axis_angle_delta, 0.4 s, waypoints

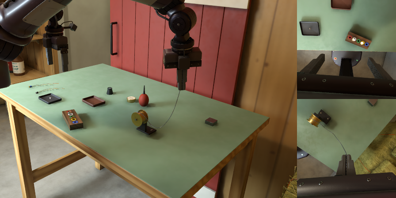R 517 -483 262, 15 3 -99, 74 -67 9, 0. L 362 33 237, 0 0 -100, 0 -100 0, 110. Camera -168 -995 573, 66 64 -39, 70 -71 4

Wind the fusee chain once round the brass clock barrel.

right position: -0.5 5.7 -3.7; rotation: 0.19 0.93 0.30 3.0; gripper: 0.3
left position: 0.0 0.0 0.0; rotation: -0.57 -0.82 -0.07 0.1
